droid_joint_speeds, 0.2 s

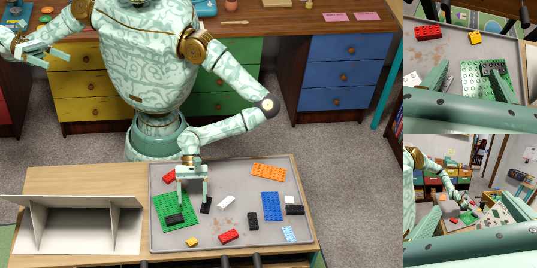R joints 56 42 -18 117 -78 80 -79, 415 -114 475, -7 99 -11, 91 11 39, 110. L joints 18 69 -47 126 25 -88 -58, 433 402 81, 64 39 -66, 50 -86 -2, 74. Torso joints 282. Base. Camera 1379 903 1490, -63 -31 -71, -47 88 2

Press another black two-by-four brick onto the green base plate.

[0.00, 0.00, 0.00, -0.01, 0.00, 0.00, 0.00, 0.00, -0.57, 0.98, -0.21, 0.26, -0.91, 1.17, 0.24, 0.32, 0.000, 0.000, 0.000, 0.00]
